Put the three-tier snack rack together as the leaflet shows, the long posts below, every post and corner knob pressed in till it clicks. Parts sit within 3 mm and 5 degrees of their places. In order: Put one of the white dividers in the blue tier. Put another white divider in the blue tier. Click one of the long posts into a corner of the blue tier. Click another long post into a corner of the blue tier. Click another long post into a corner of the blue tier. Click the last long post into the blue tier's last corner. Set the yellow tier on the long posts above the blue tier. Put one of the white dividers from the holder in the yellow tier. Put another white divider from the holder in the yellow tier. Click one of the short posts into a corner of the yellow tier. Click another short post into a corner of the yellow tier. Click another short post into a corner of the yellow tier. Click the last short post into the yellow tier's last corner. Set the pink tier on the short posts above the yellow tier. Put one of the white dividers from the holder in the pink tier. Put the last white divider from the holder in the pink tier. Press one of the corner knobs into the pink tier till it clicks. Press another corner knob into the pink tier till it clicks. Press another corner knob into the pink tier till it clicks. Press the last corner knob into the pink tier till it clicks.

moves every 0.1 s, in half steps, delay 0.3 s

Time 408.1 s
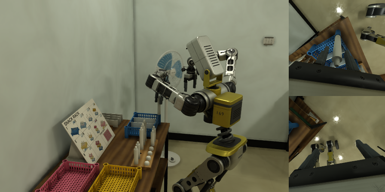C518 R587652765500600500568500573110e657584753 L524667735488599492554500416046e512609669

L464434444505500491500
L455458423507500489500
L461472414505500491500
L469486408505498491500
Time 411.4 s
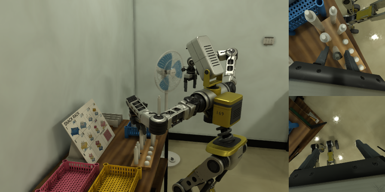C518 R587652765500600500568500573110e657583753 L494681634525595516556499417046e513633560

L501500502500500500460
L501500502500500500460
L500500500500500500462
hold
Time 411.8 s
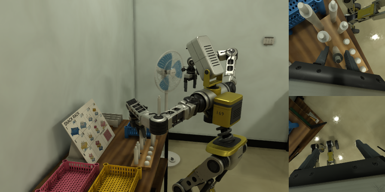C518 R587652765500600500568500573110e657583753 L494683633525596516556500417046e513633560

L500496500
L500472500
L497446502500498500500
L474434515500492500500
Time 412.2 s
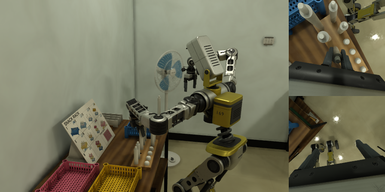C518 R587652765500600500568500573110e657583753 L494683633525596516556500417022e513633560

L452430533500486500500
L449434555500484500500
L455444573500482500500
L465456585500482500500e452458568
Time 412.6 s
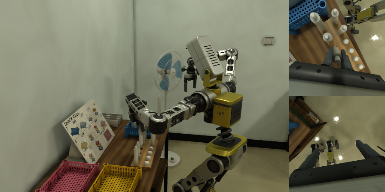C518 R587652765500600500568500573110e657583753 L490671636524596518560500420022e509630564

L474466594501482502500
L482472598501482502500
L489480600500482500500
L490484601501482502500
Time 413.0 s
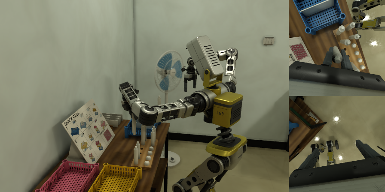C518 R587652765500600500568500573110e657583753 L481659653522596520570499429022e497622579

L494488603501482502500
L497492604501482502500
L499494602501482502500e488474585
L500496601500482500500e495474585
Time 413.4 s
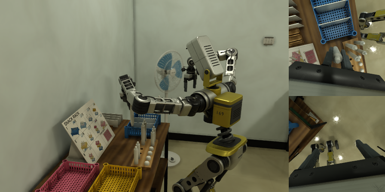C518 R587652765500600500568500573110e657583753 L479655675518596523579500439022e491615598

L502498603502482499500
L502500603503482500500
L502502603501482502500
L503506602501482502500
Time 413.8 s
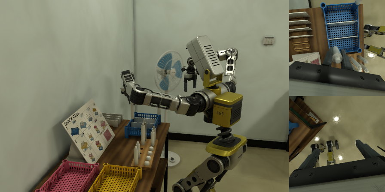C518 R587652765500600500568500573110e657583753 L479653698515596525587499450022e489610618

L504510603501482502500
L504514603501482502500
L506518602500482500500
L506526599501482502500
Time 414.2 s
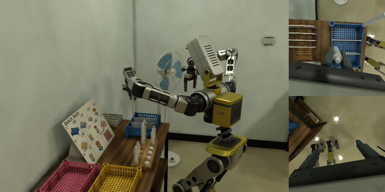C518 R587652765500600500568500573110e657583753 L480654721511596527593500463022e493610639

L506530589501484502500
L502520554501490502500
L499508518
hold
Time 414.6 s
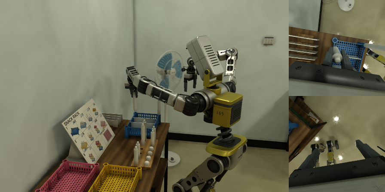C518 R587652765500600500568500573110e657583753 L482658743508596529597500476022e504614662

hold
L500500500
hold
L500504500
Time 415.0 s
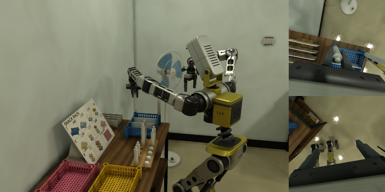C518 R587652765500600500568500573110e657583753 L482660747506595529598500478022e506615665

L502512499
L502520499
L499524498
L499524498
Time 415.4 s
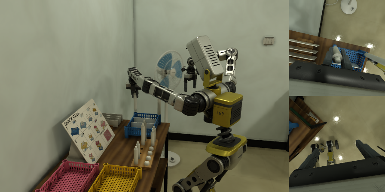C518 R587652765500600500568500573110e657583753 L482661748506595529598500478022e505616665

L500524500
L500526500
L500526500
L500520500
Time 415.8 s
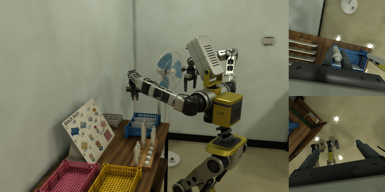C518 R587652765500600500568500573110e657583753 L482667747506595529598500478022e504618664

hold
hold
L500524500
L500528500
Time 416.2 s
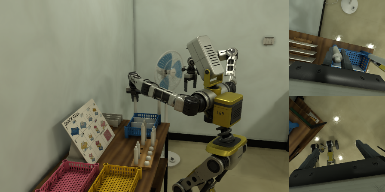C518 R587652764500600500568500573110e657583753 L482668747506595530598501478022e504619664

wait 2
L500514500
L500502500499500498524
L500500500
hold
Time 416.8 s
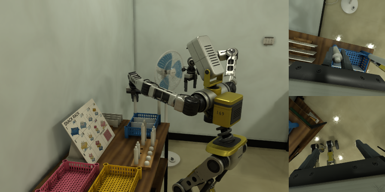C518 R587652764500600500568500573110e657583753 L482668747506595530598501478022e504619664

L500496500
L500490500
L500452500
L499414496
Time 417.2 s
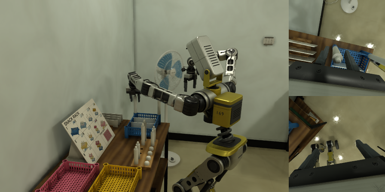C518 R587652765500600500568500573110e657583753 L482668747506595529598500479046e504619664

L497408467496500501500
L493426432493500501500
L495450405491498502500e456452408
L503470394491498502500
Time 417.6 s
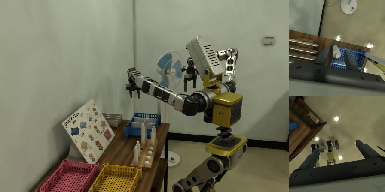C518 R587652765500600500568500573110e657583753 L482655746506596529598500478046e505612663

L509486391491500502500
L511496390490500500500
L512500389490498500500
L514502388490498500500
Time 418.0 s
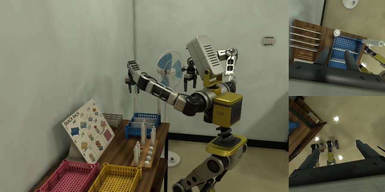C518 R587652765500600500568500573110e657583753 L482645725504597523598501479046e496603641

L517504388490500500500
L517506388490500500500e499502404
L518512390490498500500
L519520391490498500500
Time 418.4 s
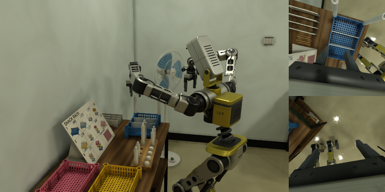C518 R587652765500600500568500573110e657583753 L484645701503599517598501480046e492603618

L519528394490500500500
L520536396490500500500
L520544398488498501500
L521550403488498501500
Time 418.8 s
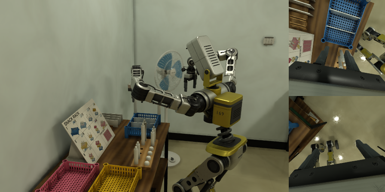C518 R587652765500600500568500573110e657583753 L488648677501599511598501481046e493607598

L522556404490500500500
L521556413490500500500
L513536449
L505512484
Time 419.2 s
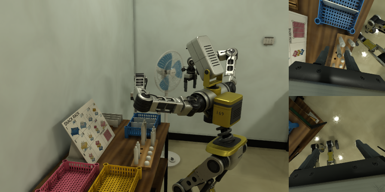C518 R587652765500600500568500573110e657583753 L493658655500600503598501482046e498618580

hold
hold
L500532500
L501566502
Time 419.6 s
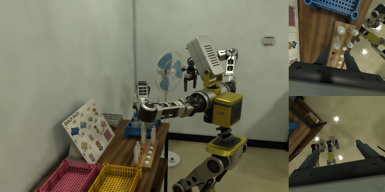C518 R587652765500600500568500573110e657583753 L495664646500600500598500482046e500622575

L500578500
L500570500
L500546500
L500522500
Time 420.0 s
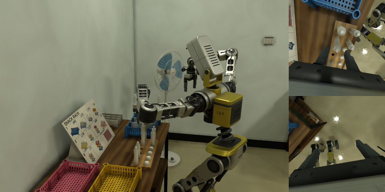C518 R587652765500600500568500573110e657583753 L495674646500600500598500482046e501625574

hold
hold
L500500500500498500460
L500500500500498500460
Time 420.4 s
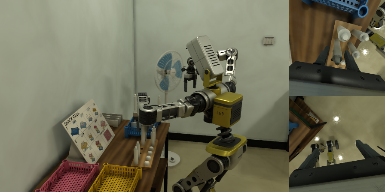C518 R587652765500600500568500573110e657583753 L495682646500600500598500482046e501626574

L500500500500500500460
hold
L500496500
L500472500
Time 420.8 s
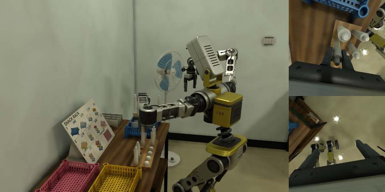C518 R587652765500600500568500573110e657583753 L495682646500600500598500483022e501626574

L495448504e500482503
L474440515
L453438531500502500500
L450438547
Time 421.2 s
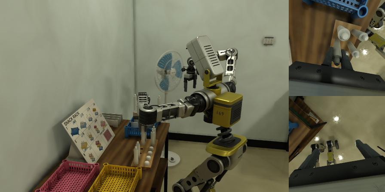C518 R587652765500600500568500573110e657583753 L495678646500600500598500482022e501625574

L462440555500502500500
L484444564
L505448572
L531460569500502500500e489454564
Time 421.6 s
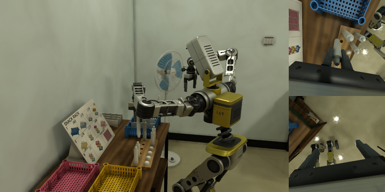C518 R587652765500600500568500573110e657583753 L486664654500600500598500481022e496616584

L554476559
L572496540501502502500
L583514522
L586528506500502500500
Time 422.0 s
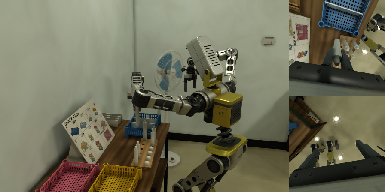C518 R587652765500600500568500573110e657583753 L489654668500600499598499480022e493607598

L579534497
L548522496
L516508498
hold
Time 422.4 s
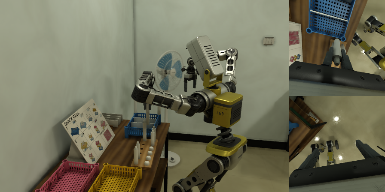C518 R587652765500600500568500573110e657583753 L507658672499600499598501479022e492606603

hold
L497506500
L497516500502500499500
L498522501e500502500
